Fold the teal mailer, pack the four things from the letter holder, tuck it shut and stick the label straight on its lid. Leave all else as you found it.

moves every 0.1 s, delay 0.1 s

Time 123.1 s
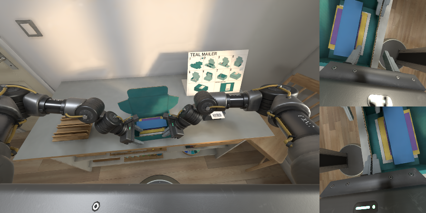C552 R506648316446584493486499599003e604574318 L477645313554584507514500401063e380567309 E500553

hold
L500500500
hold
R500503500500500500540 L500500500500500500460
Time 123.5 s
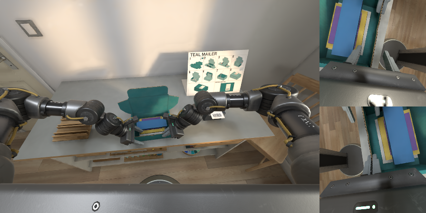C552 R506648316446584493486499599003e604574318 L477647312554584507514500401063e380569307 E500553

R500503500500500500540 L500500500500500500460
R500503500500500500540 L500500500500500500460
R500503500500500500540 L500500501499500500460
R500503500500500500540 L500500501499500500460
R500503500500500500540 L500500501500500500469
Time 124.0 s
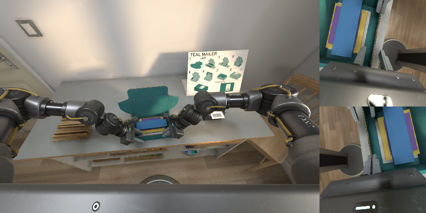C552 R506648316446584493486499599003e604574318 L477647312554584507514500401031e380569307 E500553

R500500500500500500529
hold
hold
hold
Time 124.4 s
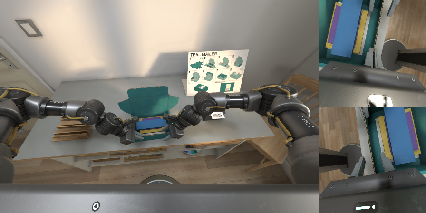C552 R506648316446584492486500599046e604574318 L477647313554584507514500401003e380569307 E500553

R504492500
R511476501
R519466505500500502500
R525466511499500504500
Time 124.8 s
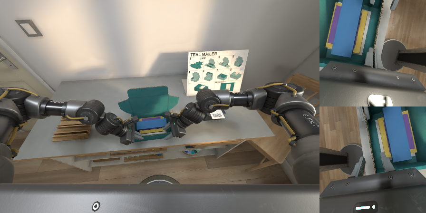C552 R509643317446584493486499599046e606572318 L477647312554584507514500401003e380569307 E500553

R530473520499500506500
R534481529498500509500
R536486536498500512500
R536489538498500513500
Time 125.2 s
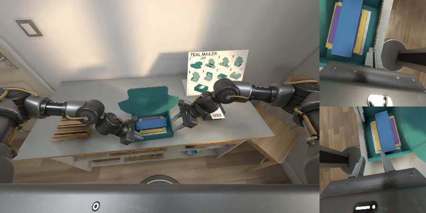C552 R519633324440579492486500599046e619565313 L477647313554584507514500401003e380569307 E500553

R531489542499500514500e519496486 L501501500
R522492547499501513500 L501503500500500501500
R513495552498501512500 L501504500
R505498554498500511500
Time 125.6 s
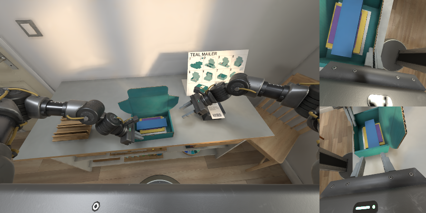C552 R532629343425565490486500599046e627563307 L477647313554584508514500401003e380569308 E500553

R501498556499500509500
R497499556
R487501548500501502500
R474504533
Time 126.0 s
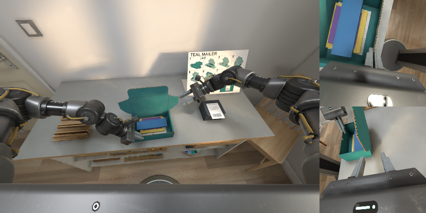C552 R532628365419557489486500599046e616564315 L477647313554584508514500401003e380569308 E500553

R469506514
R474507497
R484507482
R493505472e520507489
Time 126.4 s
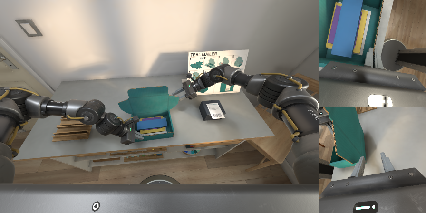C552 R522630369418557489486500599046e604566321 L478647313554584507514500401003e381569308 E500553

R496504469
R493502474
R488502478
R482501480 L501504501
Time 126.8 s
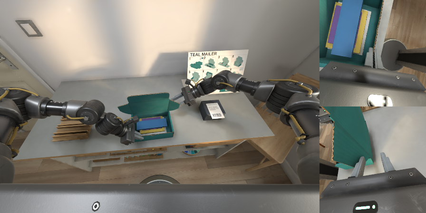C552 R519631358419557490487500599045e611569316 L477647313554584508514500401003e380569308 E500553

R479499483
R478496488
R476494493
R473493496
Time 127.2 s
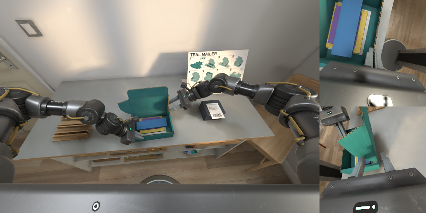C552 R513631352419557489487500599046e612571315 L477647313554584508514500401003e380569308 E500553

R476495497
R486497499
hold
hold
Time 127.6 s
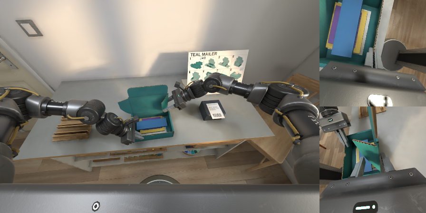C552 R505629351419557489486500599046e608572317 L478647313554584508514500401003e381569308 E500553

hold
hold
R499501502500500500462
R499501503
hold
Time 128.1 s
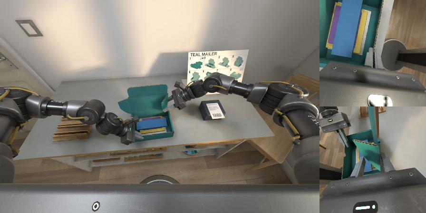C552 R505629351419557489486500599046e607572318 L477647313554584508514500401003e381569308 E500553

R500500503
R500500503 L501504500500500500500
hold
hold
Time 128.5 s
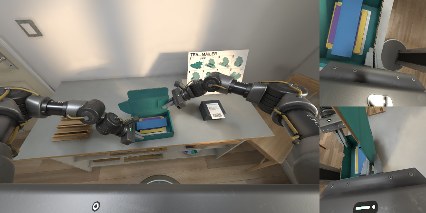C552 R505629352419557489486500599008e607571318 L477647313554584508514500401003e380569308 E500553

R500501501
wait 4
R500501500500501500522
hold
hold
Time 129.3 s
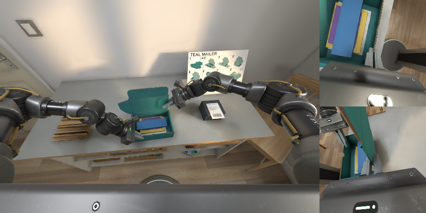C552 R505629353418557489486499599008e606571318 L478647313554584508514500401003e380569308 E500553

hold
hold
hold
R502498502
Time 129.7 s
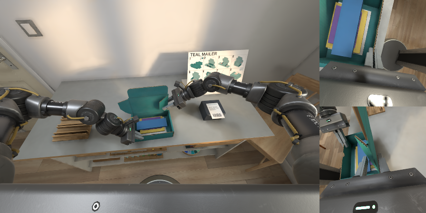C552 R505629352419557489487500599030e607572318 L477647313554584508514500401003e380569308 E500553

R519492502
R536486501500500499500
R541487491500500496500e532481487
R534493477500500493500e531483485
